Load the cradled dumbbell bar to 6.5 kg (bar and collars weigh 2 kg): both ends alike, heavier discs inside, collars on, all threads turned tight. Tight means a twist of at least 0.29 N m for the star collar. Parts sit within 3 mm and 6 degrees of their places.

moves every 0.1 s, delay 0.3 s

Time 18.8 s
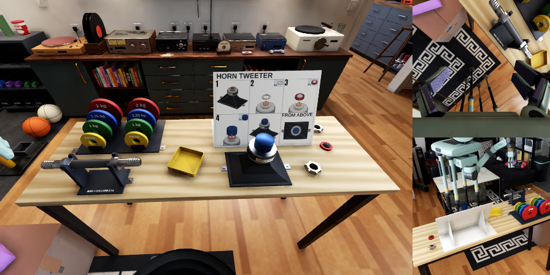C544 R399561292500599515568490573120e422542206

hold
R500504507501503503500
R499510519502507507500
R499517533503511512500
R499522546504514517460
R500524554505513519460
R501524558506511520460
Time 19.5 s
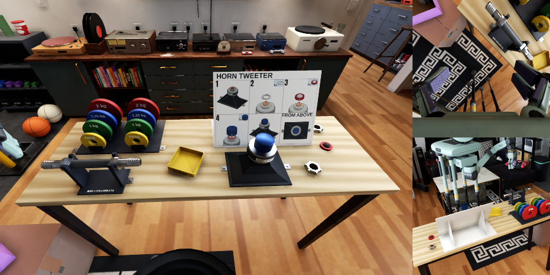C544 R399563297494598517573493568120e421543207

R503522559507507518460
R504520560509504516460
R506518561511500513460
R508517562513495508460
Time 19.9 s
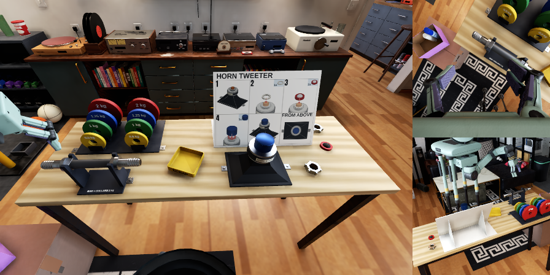C544 R399573319472593526583510555098e416544216

R510515561514490503460e485516549
R512514560513486498466e485523557
R515514560511483493500
R518512560508479489500
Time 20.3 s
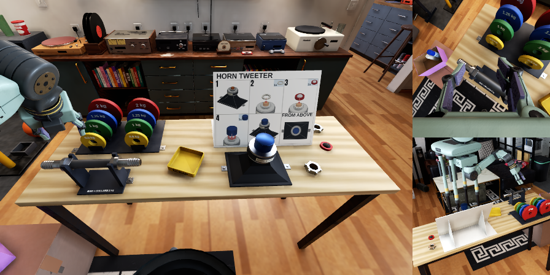C544 R402581344457583537579514559062e412543231

R522509558506476488500
R525507556503474487500
R529506554500472488500
R534505552496471491500
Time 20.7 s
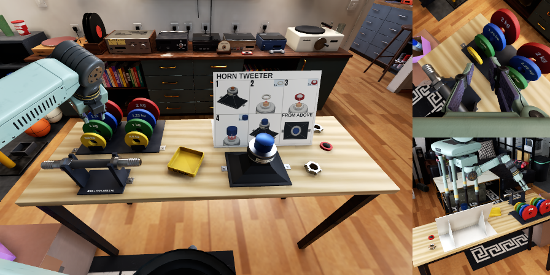C544 R408586369457583536561497579032e409549257

R536503545494472497500
R537502538494473504500
R530501527496478509500
R522501518498484510500
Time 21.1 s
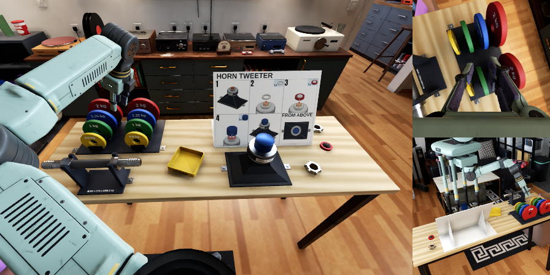C544 R419589389459589520530492595032e420549290

R511501509499491507500
hold
R501500500
hold
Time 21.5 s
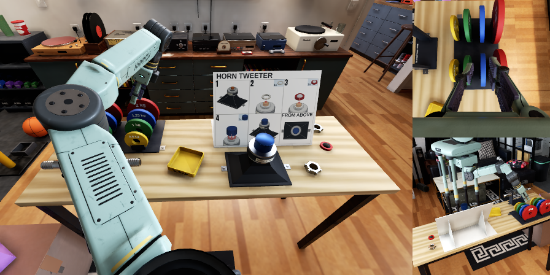C544 R432590401447585499497500600032e441549314

hold
hold
hold
R496512501
R492525502
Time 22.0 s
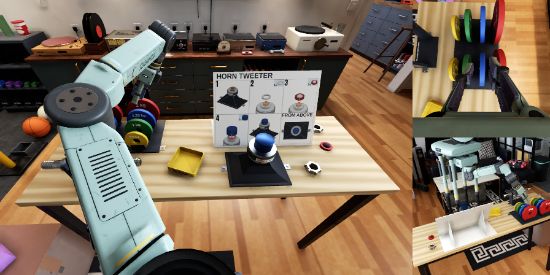C544 R433590402446584498496500600032e444549316

R491532502500501500500
R494531501
R497528500
R499524500
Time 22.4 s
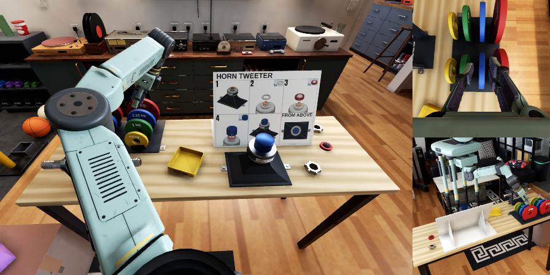C544 R431596402446584498496500600032e442551316

R499514501
R500505500
hold
R500499500500500500468
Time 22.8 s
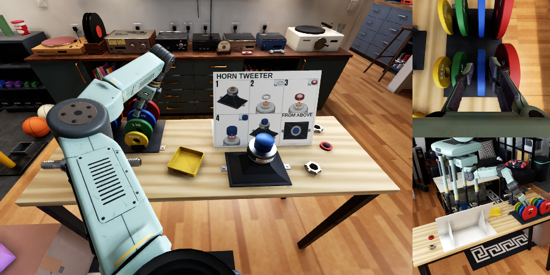C544 R429607402446584498497500600032e440556316

R500500500
hold
hold
hold
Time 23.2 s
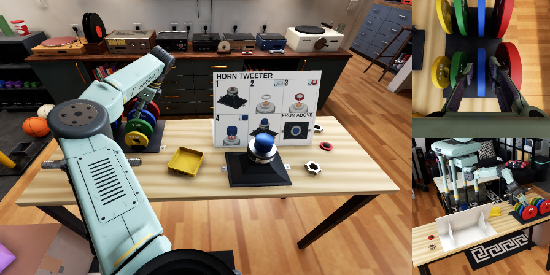C544 R429608402446584498497500600029e439557316

hold
hold
hold
hold
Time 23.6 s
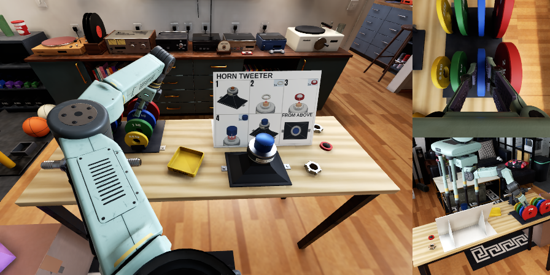C544 R429608402446584498497500600016e439557316

hold
R500487500
R500473500
R500457500
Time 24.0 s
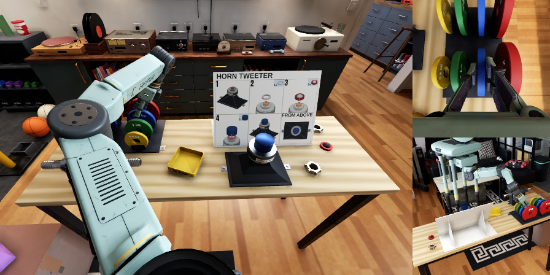C544 R429608402446584498497500600016e439557316

R502447499501501501500
R503445498500506501500
R503447496500512500500
R505457489499517500500
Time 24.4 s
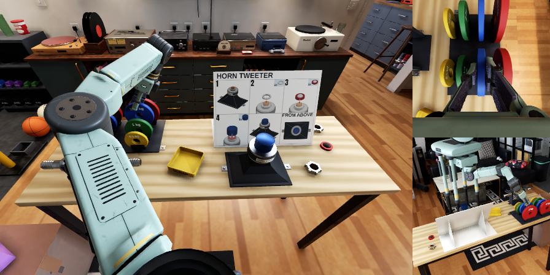C544 R429597402446584498497500600016e441553315

R507466484499519500500
R511478479499519499500
R514486476499519499500
R517493471499519499500
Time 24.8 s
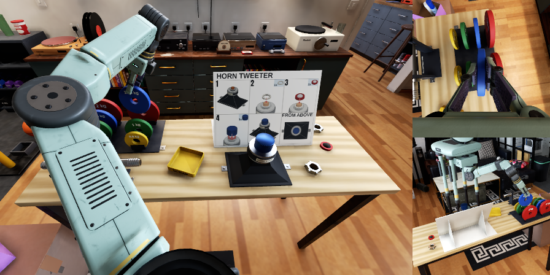C544 R431579399447585508516501599016e440543310

R518498469498519499500
R519500468498519499500
R519501468498519499500
R520501467499519499500
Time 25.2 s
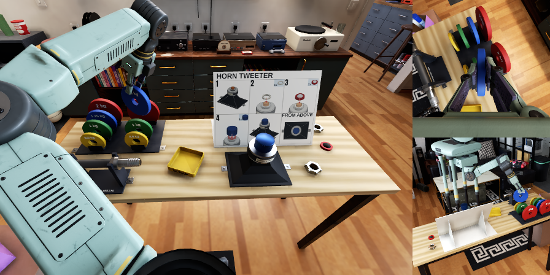C544 R437575389453585521543502590016e430538296

R519501468499518498500
R519501468498519498500
R518502467498519499500
R517503468499519499500
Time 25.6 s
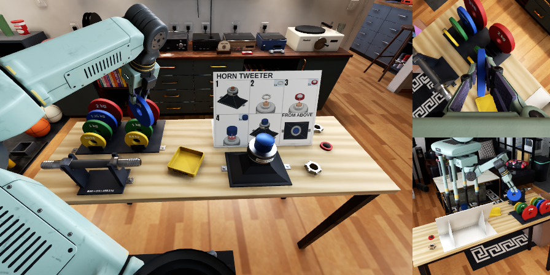C544 R444576376461586532566503575016e421538282

R516506468499520498500
R513509469498519498500
R509513470498519499500
R506516470499519499500
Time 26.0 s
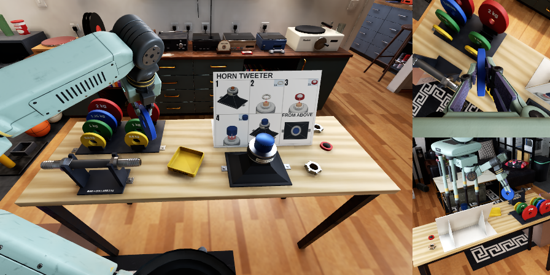C544 R451579362472588539585503553016e414542270

R503520470499519498500
R500523472498518498500
R497525476498517499500
R496521480499513499500
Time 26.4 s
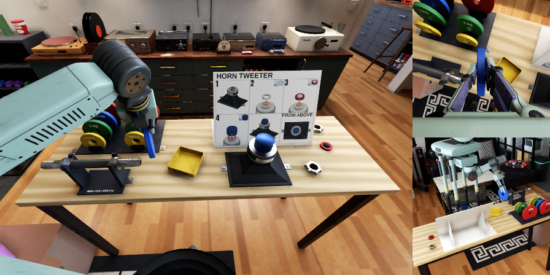C544 R455586349486589544596502527016e408552257

R496515486499509499500
R498506492
R500500497500502500500
hold
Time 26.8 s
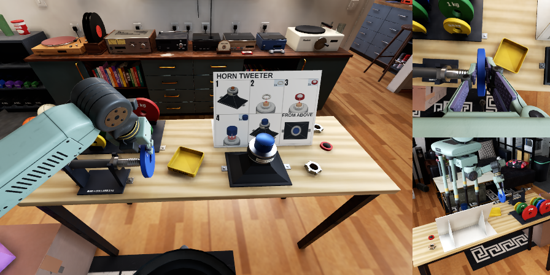C544 R454597340497590544600500506016e405567244

R500495499500500500500
hold
R500496499
hold
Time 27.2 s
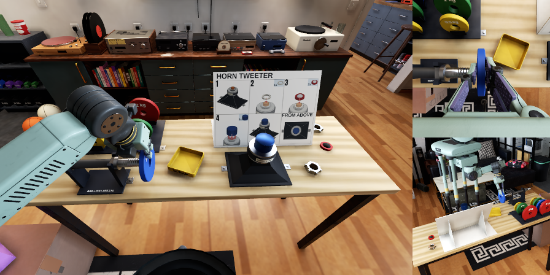C544 R453599339499590544600500503016e404570241

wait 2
R495496498
R489495498500499500500
R485495498
R486496498
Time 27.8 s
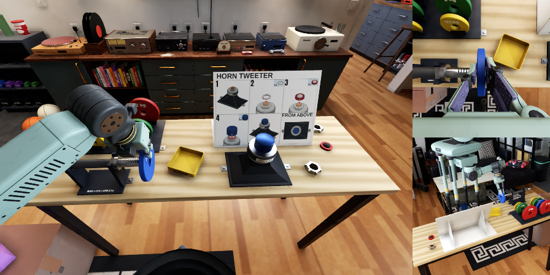C544 R453598339498590544600500503016e404570241

R485497498
R480497498
R476498498
R474498498
